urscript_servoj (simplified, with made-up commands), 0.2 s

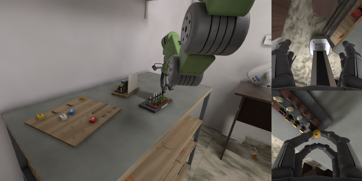R joints 83 18 17 76 121 142 114, 122 -675 73, -5 -2 -100, 28 -96 0, 15, tips 18 -15 146, 18 16 146, -18 6 143, -18 -5 143. L joints -18 -22 86 55 107 163 -146, 452 79 190, 0 0 -100, 0 -100 0, 126, tips 18 74 147, 18 -74 147, -18 -74 147, -18 74 147. Torso joints 804. Base. Camera 190 102 357, 13 -92 -37, -99 -16 6
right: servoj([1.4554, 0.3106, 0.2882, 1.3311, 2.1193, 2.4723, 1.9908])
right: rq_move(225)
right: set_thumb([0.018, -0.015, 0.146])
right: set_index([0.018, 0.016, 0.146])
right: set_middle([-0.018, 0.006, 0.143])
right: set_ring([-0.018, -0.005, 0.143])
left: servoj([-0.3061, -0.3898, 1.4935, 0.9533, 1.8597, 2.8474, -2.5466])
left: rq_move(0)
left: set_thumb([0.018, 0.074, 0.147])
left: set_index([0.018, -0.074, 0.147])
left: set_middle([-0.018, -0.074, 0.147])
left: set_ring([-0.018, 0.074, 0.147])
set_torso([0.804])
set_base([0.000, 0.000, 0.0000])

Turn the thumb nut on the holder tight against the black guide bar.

right: servoj([1.4551, 0.3205, 0.2639, 1.3494, 2.0796, 2.5206, 2.2665])
right: rq_move(254)
right: set_thumb([0.018, -0.005, 0.142])
right: set_index([0.018, 0.002, 0.141])
right: set_middle([-0.018, 0.001, 0.141])
right: set_ring([-0.018, 0.000, 0.141])
set_base([0.000, 0.000, 0.0003])
